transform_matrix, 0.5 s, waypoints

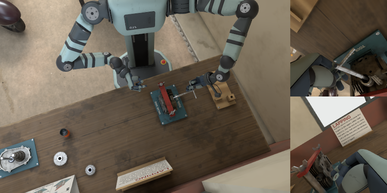R 377 -15 101, 28 94 -17, 96 -29 -1, 0, tips 17 37 67, 15 40 104, 5 37 62, -8 34 55. L 435 196 132, 18 -94 -28, 43 -18 88, 0, tips 12 -52 97, 18 -35 102, 4 -24 94, -9 -37 46. Base. Camera 834 -45 1335, -31 2 -95, 13 99 -2
right matrix: 0.061 0.958 0.281 0.377 0.158 -0.287 0.945 -0.015 0.986 -0.013 -0.169 0.101; gripper: 0.000; thumb: 0.017 0.037 0.067; index: 0.015 0.040 0.104; middle: 0.005 0.037 0.062; ring: -0.008 0.034 0.055
left matrix: 0.884 0.431 0.181 0.435 0.280 -0.179 -0.943 0.196 -0.374 0.884 -0.279 0.132; gripper: 0.000; thumb: 0.012 -0.052 0.097; index: 0.018 -0.035 0.102; middle: 0.004 -0.024 0.094; ring: -0.009 -0.037 0.046
base: 0.000 0.000 0.000

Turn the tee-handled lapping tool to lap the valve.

right matrix: 0.062 0.958 0.280 0.378 0.159 -0.286 0.945 -0.014 0.985 -0.014 -0.170 0.100; thumb: 0.018 0.037 0.068
left matrix: 0.187 0.962 0.198 0.444 0.319 0.131 -0.939 0.201 -0.929 0.239 -0.282 0.140; thumb: 0.019 -0.071 0.082; index: 0.014 -0.021 0.094; middle: 0.003 -0.023 0.094; ring: -0.009 -0.036 0.047
